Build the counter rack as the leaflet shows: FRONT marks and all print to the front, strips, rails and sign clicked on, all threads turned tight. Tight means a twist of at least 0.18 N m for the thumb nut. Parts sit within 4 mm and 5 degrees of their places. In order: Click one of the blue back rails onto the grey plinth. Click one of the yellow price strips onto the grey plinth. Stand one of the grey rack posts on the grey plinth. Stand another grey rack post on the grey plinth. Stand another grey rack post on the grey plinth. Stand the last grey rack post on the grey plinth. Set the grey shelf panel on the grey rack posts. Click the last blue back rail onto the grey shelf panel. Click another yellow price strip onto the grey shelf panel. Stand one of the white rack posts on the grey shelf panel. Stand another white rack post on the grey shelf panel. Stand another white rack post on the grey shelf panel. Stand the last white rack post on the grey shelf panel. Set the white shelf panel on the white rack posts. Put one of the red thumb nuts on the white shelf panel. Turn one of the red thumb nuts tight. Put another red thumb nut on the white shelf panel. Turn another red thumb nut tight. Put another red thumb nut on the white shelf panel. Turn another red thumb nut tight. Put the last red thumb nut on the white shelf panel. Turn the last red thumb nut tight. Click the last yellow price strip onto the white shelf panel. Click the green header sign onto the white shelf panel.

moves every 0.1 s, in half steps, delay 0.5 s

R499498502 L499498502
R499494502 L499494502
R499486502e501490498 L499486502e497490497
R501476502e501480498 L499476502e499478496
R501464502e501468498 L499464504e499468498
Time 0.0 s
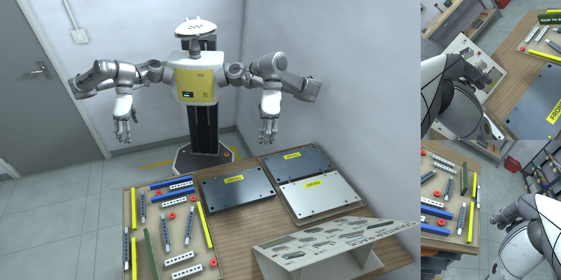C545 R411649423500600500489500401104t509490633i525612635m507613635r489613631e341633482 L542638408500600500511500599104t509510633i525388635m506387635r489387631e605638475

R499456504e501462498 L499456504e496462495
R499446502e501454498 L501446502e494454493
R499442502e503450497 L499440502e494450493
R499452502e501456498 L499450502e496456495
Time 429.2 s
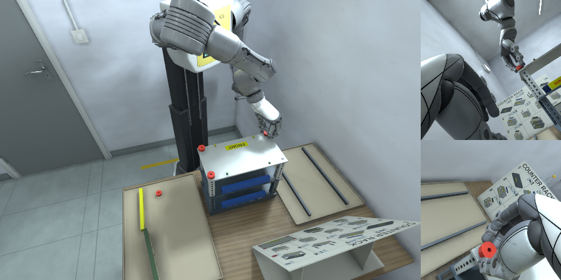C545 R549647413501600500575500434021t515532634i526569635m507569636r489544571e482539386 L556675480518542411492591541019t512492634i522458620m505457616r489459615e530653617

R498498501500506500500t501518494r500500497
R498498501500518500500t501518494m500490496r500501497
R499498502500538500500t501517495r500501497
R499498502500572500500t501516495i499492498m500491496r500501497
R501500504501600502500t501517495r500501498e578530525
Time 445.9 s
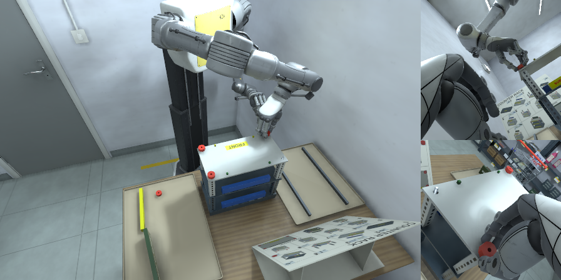C545 R549647414500600499415500447018t516534634i526568636m507568635r489547560e506560393 L556675480518542411492591541019t512492634i522458620m505457616r489459615e530653617

R498498501499612498500t500515495
R496498501501614498500t500515495
R496498501501614498500t500516495
R498498499499612498500t500517495i498491497
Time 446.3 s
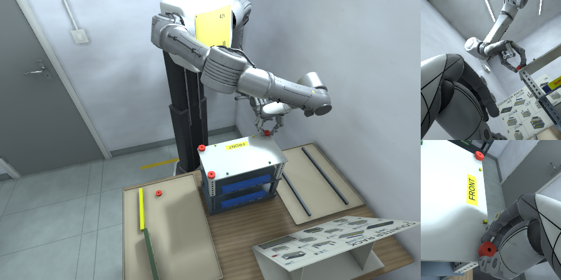C545 R550647414499600500404499527018t516534634i526567636m507568635r489547560e501568389 L556675480518542411492591541019t512492634i522458620m505457616r489459615e530653617

R498498501499612498500t500518495
R496498501501614498500t500518495
R496498501501614498500t500517495e409464488
R496498501499610498500t500516495
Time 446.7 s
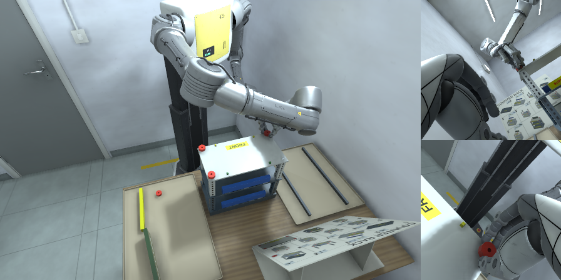C545 R550647413499600500455500589018t516533634i526567635m507567635r489547560e486572382 L556675480518542411492591541019t512492634i522458620m505457616r489459615e530653617

R497498503499598496500t500515495i498492497m499493497
R499498504499584496500t499514496m499494498
R499498504499556498500t499514496
R499498504499524498500t499516495i499491497m500493497
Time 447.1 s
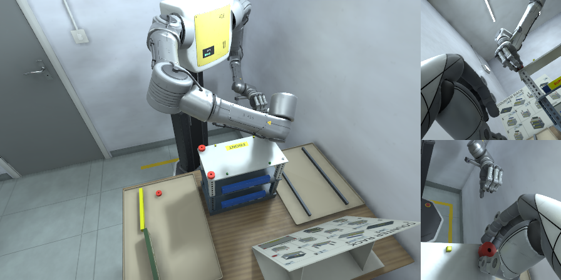C545 R549647413499600500535500594018t516533634i526567635m507567635r489547560e465571376 L556675480518542411492591541019t512492634i522458620m505457616r489459615e530653617

R499498502t500517494i499490497m500492497
Rt499517494
Rt499517494
Rt499513496i498493498m500494498
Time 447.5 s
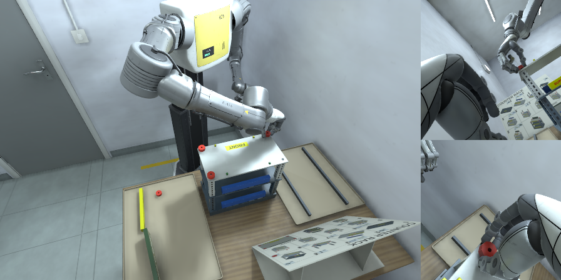C545 R549647413500600501588500547018t516533634i526568635m506567635r489547560e457557376 L556675480518542411492591541019t512492634i522458620m505457616r489459615e530653617

R499496502500498500500t500504499i499498499m500498499
R499496502500494500500t500499500i500501500m500500499
R499494502500478500500m500501500
R499494502500458500500t500499500m500501500
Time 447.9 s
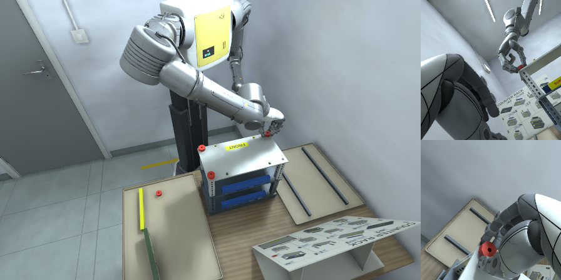C545 R549647413501600501593499537018t516534634i526567635m506567635r489547560e458551377 L556675480518542411492591541019t512492634i522458620m505457616r489459615e530653617

R498496501500428500500i500501500m500501500
R498498501500402500500t500498500i500503500m500503500
R501498504500388500500t499495500i500506500m500506500r500498503
R504496505500386500500m500506500r500497507
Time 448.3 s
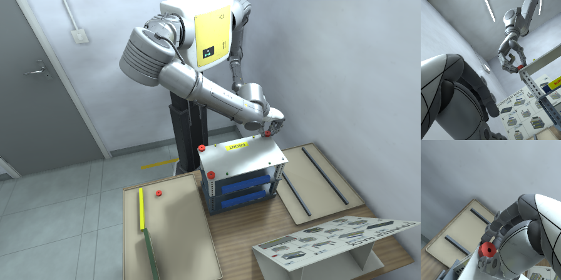C545 R549647413501600501592499539020t516532634i526568635m506568635r489547560e458553377 L556675480518542411492591541019t512492634i522458620m505457616r489459615e530653617

R504498505498386501500i499503500m500503500r500497507
R502500506498386501500r500499506
R499500504499386502500r500500504
R499500502497386503500r500500503
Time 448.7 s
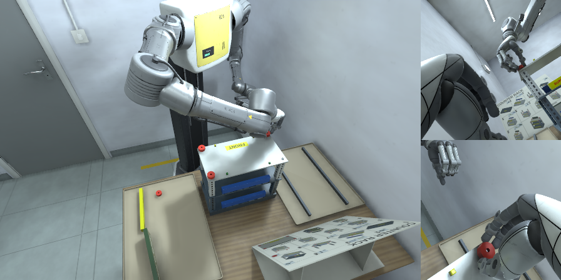C545 R549647413500600500563500578023t515531634i526570635m506570635r489547560e458567375 L556675480518542411492591541019t512492634i522458620m505457616r489459615e530653617

R499502502496386501500e601480539
R499500504496386501500r500500501
R497498503496386501500
R496498501496394501500
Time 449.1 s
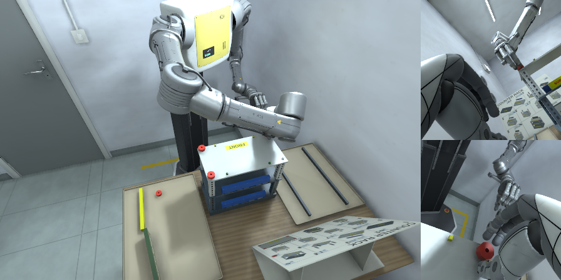C545 R550646413501600501486499599033t515526634i526575635m506575635r489544568e476574379 L556675480518542411492591541019t512492634i522458620m505457616r489459615e530653617

R498498501496432501500
hold
hold
hold
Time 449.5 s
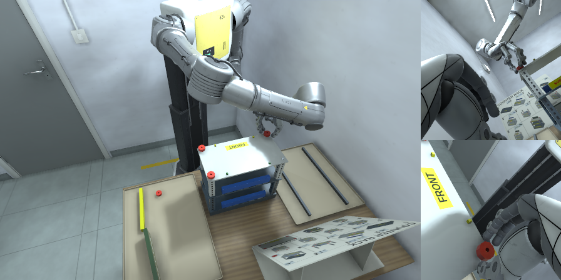C545 R550647414500600502418499557033t515526634i525575635m506575635r489544571e495571386 L556675480518542411492591541019t512492634i522458620m505457616r489459615e530654617

hold
hold
R496498501
R496498499
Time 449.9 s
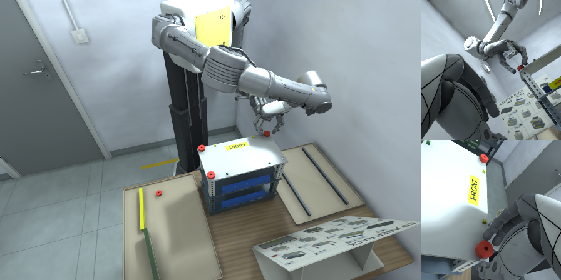C545 R550647414499600501400499510033t515526634i525575635m506575635r489544571e503567390 L556675480518542411492591541019t512492634i522458620m505457616r489459615e530654617

hold
hold
hold
Rt500501500i500499500m500499500
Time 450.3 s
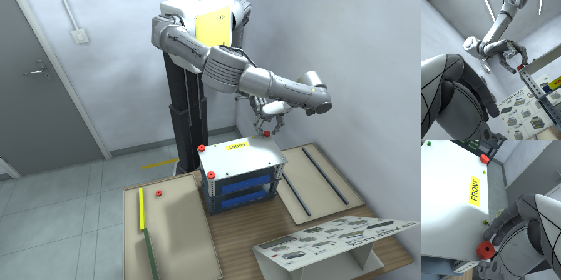C545 R550647414499600500401499510033t515526634i525575635m506575635r489544571e503567390 L556675480518542411492591541019t512492634i522458620m505457616r489459615e530654617

Rt501504500i500496500m500496500
R499498502i500496500
Rt501503500i500496500m500496500
Rt500503500i500496500m500496500
Ri500495500m500496500
